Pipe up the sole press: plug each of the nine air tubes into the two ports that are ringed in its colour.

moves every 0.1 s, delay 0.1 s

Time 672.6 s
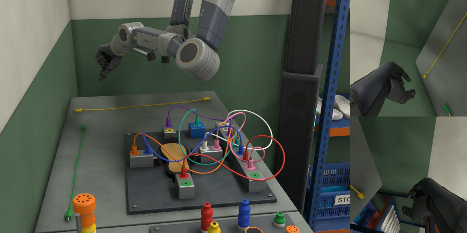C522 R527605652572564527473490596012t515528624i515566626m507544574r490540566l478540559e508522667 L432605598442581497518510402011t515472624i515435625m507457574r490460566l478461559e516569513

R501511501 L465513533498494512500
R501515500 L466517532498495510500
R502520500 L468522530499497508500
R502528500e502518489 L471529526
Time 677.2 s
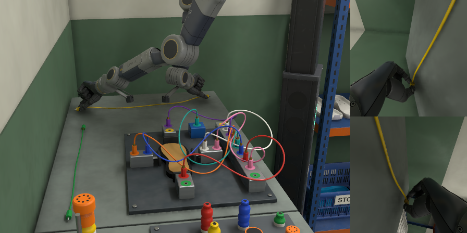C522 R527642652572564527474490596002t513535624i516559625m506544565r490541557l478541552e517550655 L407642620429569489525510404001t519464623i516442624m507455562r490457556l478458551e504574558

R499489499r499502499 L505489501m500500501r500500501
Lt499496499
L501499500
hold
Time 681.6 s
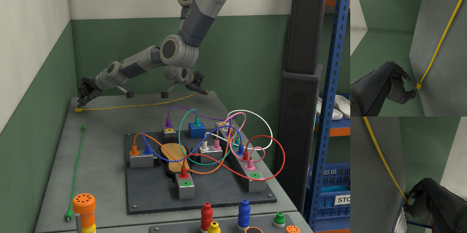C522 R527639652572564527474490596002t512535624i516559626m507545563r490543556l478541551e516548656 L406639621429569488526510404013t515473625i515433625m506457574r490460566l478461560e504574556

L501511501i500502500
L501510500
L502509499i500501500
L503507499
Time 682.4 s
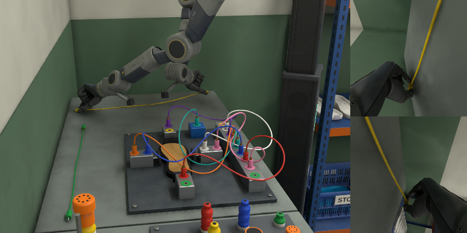C522 R527639652572564527474490596002t512535624i516559626m507545563r490543556l478541551e516548656 L406646622428568487527510404008t510469624i515437626m506456575r490460566l478461560e506573569

Lt506496500i500504500
Lt505495500i501505500
Li501506500
Lt504495501i501507500
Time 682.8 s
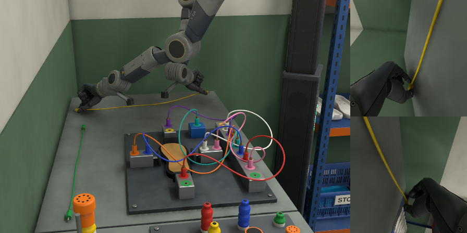C522 R527639652572564527474490596002t512535624i516559626m507545563r490543556l478541551e516548656 L406646622428568487527510404006t511469624i515439626m506456575r490460566l478461560e506573570

Li501507499
Lt504498500i501505499
Rt502510497i501492498m500500499 Lt505492497i502511496m500500498r500500498l501500499
Lt505486495i503516494m500500497r500500497l501500497
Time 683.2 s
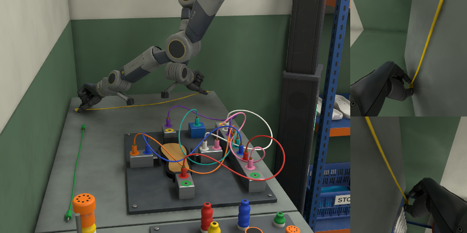C522 R527639652572564527474490596002t512535624i516559626m507545563r490543556l478541551e516548656 L406646622428568487527511404003t511467625i516442627m506456575r490460566l478461560e506573570

Lt505482494i503518493m500500497
L502502496m500500497r500500497l501500497
L502501496i503519493m500500497r500500497l501499497
L502499496m500500497
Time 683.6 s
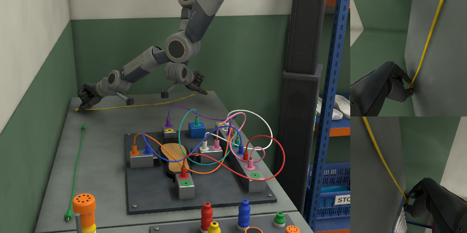C522 R527639652572564527474490596002t512536624i516559626m507545562r490543556l478541551e516548656 L406646622428568488527511404001t512466624i516443626m506456571r490460563l479461556e506573569

L502497497m500500497r500500497l500500498
L501491497m500500497l500500498
L501485498t503488496i502513495m500500497r500499497l500500498
L503482500t503492498i502508497m500500497r500499497l500499498
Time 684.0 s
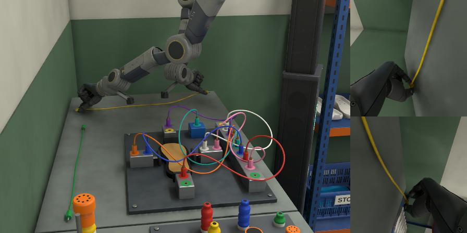C522 R527639652572564527474490596002t512536624i516559626m507545562r490543556l478541551e516548656 L406645621429569487527510404001t513466624i516444626m506456568r490460560l479461554e506574566

L504480501t503491498m500500497
L506485501m500499498r500499499l500499499
L505493501t502490497l500499500
hold
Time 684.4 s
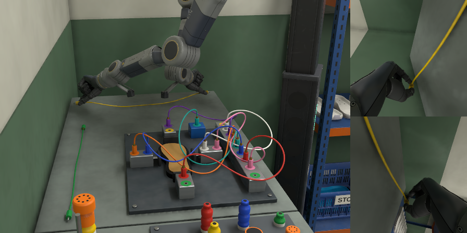C522 R527639652572564527474490596002t512536624i516559626m507545562r490543556l478541551e516548656 L407638621429569487528510404003t513467625i517443626m506456564r490459557l479459552e505575555

hold
hold
R501480500e492484507 L500479499
R501460499 L500460499t501490497i501510497r499499499
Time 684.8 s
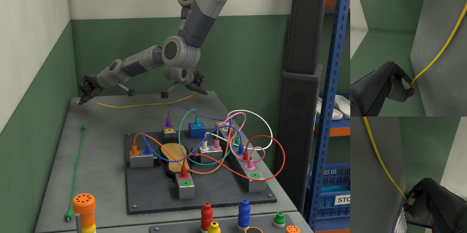C522 R527638652572564527474490596002t512536624i516559626m507545562r490543556l478541551e514545657 L408637622429569487527510404003t514467624i517443626m506455564r490458557l478459552e503574552

R501451497t502511497i501490497 L503453498t501488496i501511496m500500499l500500499e491495475
R502449496t503513496i502488496 L506451497t501487496i501512496e496496480
R500448495499498501500t503514495i502486495 L510449493501500498500t502488497r500499499e496495478
R497450494498495503500t503516494i503484494e491462508 L514451488501500495500t502486496i502513495e496494475
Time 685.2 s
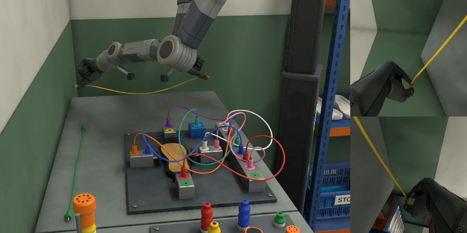C522 R526619651572564527474490596001t512536624i516559626m507545562r490543556l478541551e511534664 L408619621429569487527510404002t513466624i516443626m506455563r490458557l478459551e502573544

R493458493498491506500t503518493i503482493e490458498 L518460484501501492500t503484495i503516494e497494476
R490468493497488509500t503519493i503481492e492461495 L520469481502501490500t503482494i503517493e498494477
R488477493495486510500t503515495i501485494 L520477480502501489500t503480493i502519492l500499500e500494479
R488482493494486510500t504509498i500491497r500500499l500501500 L520483481502502488500t503479493i502520492e501495483
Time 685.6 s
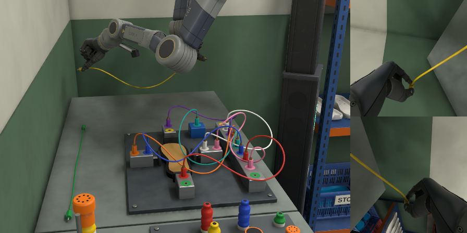C522 R523601648561572533462490592000t511537623i517559626m507545562r490543556l478541551e507517665 L416601615436576490527510404002t512466624i517444626m506455563r490457556l478459551e501571533

R488487492494486510500t504508498i500492497 L519486482502502488500t504479492e502496485
R488490490494486510500 L519489482502501488500e502497486
R489491488493486509500 L519491482502500488500e503497487
R489492486492486509500 L519492481502501488500
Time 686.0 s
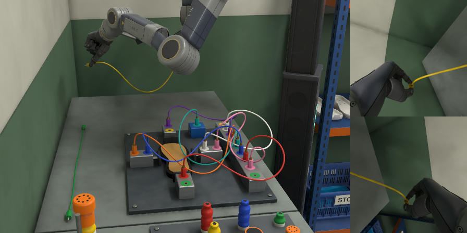C522 R516596645542583536445492583002t513535624i516559625m507545562r490543556l478542551e506508664 L425595607450587494526509404001t511466624i516444626m506455563r490457556l478458551e503570526

R490493483491486509500 L519493481502501487500
R491494482491486509500 L519494482502501487500
R491495481491486508500 L520495482502501488500
R493496479491486507500 L520495482502502488500
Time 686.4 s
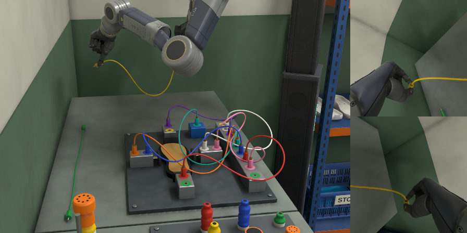C522 R511593637523592532429493570002t513535624i516559625m507545562r490543555l477542551e506503663 L434593599467594499526507404001t511465624i516443626m506455563r490457556l478458551e506569521

R494496478490486507500 L520496482502502488500t505482494i503518492
R495497477490486507500 L520497482502501488500t505480493i503520491
R497498475489486506500 L521498482502501488500t505482494i503518493
R499498474489486505500 L521498482501502488500e506498491
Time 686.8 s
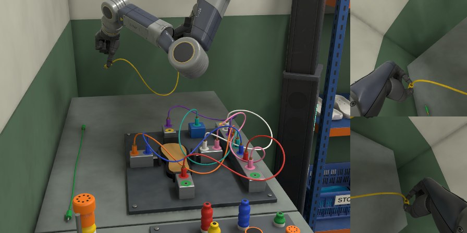C522 R507591627507597522416494554002t513535624i516559625m507545562r490543555l477542551e506501662 L444592591484599503524507403001t512466624i517444626m506455563r490457556l478458551e510569517

R501499474489486505500t501510497 L520498482501502488500e505497491
R502500473489486504500 L520499482501501488500t505485496i501515495e506499492
R504500471488486504500 L520500482501501488500t505487496i501513495
R506500471488486503500 L520500482501502488500t504490498i501510497
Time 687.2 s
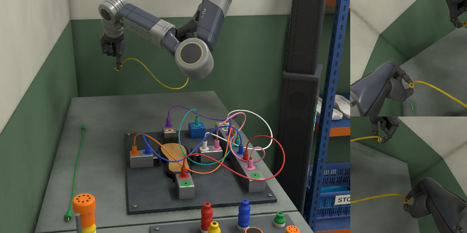C522 R506591614498600506407496536002t512536624i516559625m507545562r490543555l477542551e506501661 L453591583502600506523505403002t512466624i516443626m506455563r490457556l478458551e514569514

R508501471488486502500 L520500482502502488500t504489497
R510501471488486502500 L521501482502502488500t503489497e507497492
R512502472488486501500e501514507 L521502482501501488500e507496490
R514503472488485500500e503524515 L520503482501501488500e507498493
